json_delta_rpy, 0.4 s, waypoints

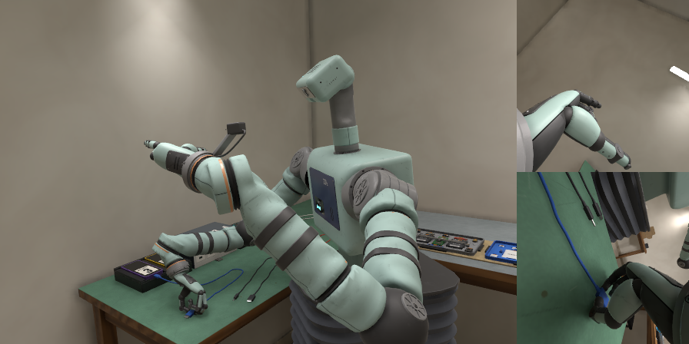R 457 -86 -1, 20 28 -94, -82 57 0, 6, tips 15 26 90, 15 51 91, 5 36 61. L 453 216 496, -7 -100 5, -98 6 -21, 61, tips 13 11 103, 13 -89 104, 5 -37 63. Base. Camera 431 951 566, -17 -97 -17, -98 18 -5

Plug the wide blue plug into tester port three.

{"right": {"position": {"x": 4.5, "y": -23.2, "z": 34.4}, "rotation": {"roll": -0.1, "pitch": 0.1, "yaw": -5.9}, "grip": 0.00, "thumb": {"thumb_x": 1.1, "thumb_y": 9.3, "thumb_z": -3.6}, "index": {"index_x": 2.0, "index_y": -10.1, "index_z": -3.7}, "middle": {"middle_x": 0.0, "middle_y": 0.0, "middle_z": -3.0}}, "left": {"position": {"x": 0.8, "y": -1.0, "z": -0.1}, "rotation": {"roll": 0.2, "pitch": 0.1, "yaw": 0.2}, "thumb": {"thumb_x": -0.1, "thumb_y": -0.3, "thumb_z": 0.1}, "index": {"index_x": 0.8, "index_y": -0.2, "index_z": 0.4}, "middle": {"middle_x": -0.1, "middle_y": 0.6, "middle_z": 0.5}}}
